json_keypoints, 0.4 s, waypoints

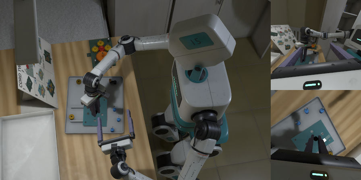R 521 -30 37, -4 16 -99, 71 70 9, 19. L 437 108 259, 2 -99 -10, -94 -6 33, 128. Base. Camera 491 847 1814, -9 -49 -87, -99 10 5
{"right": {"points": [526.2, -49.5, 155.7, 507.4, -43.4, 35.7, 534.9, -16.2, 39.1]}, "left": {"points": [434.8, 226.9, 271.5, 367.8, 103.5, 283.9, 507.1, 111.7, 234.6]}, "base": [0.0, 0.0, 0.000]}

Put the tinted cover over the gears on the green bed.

{"right": {"points": [525.9, -53.1, 174.7, 513.6, -40.6, 55.5, 528.0, -26.3, 57.3]}, "left": {"points": [434.5, 226.9, 271.5, 367.8, 103.3, 283.8, 507.1, 111.8, 234.5]}, "base": [0.3, 0.0, 0.000]}
